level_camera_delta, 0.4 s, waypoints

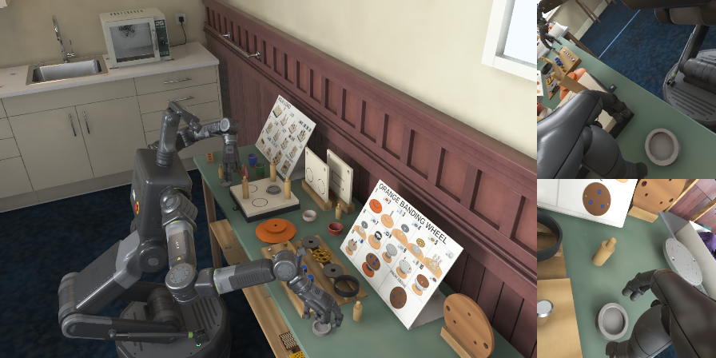R 114 1075 981, 0 100 0, 94 0 -35, 69, tips 15 5 124, 24 88 125, 6 89 125, -10 41 66, -22 40 59. L -225 1053 1829, 0 100 0, -3 0 100, 69, tips 15 -5 125, 23 -89 125, 6 -89 125, -10 -40 66, -21 -39 59. Base. Camera 1120, -2 51 86, 100 4 0

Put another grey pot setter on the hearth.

R500500500500500500501t500500500i500500500m500500500r500500500l500500500 L475522515500509500499t500500500i500500500m500500500r500500500l500500500
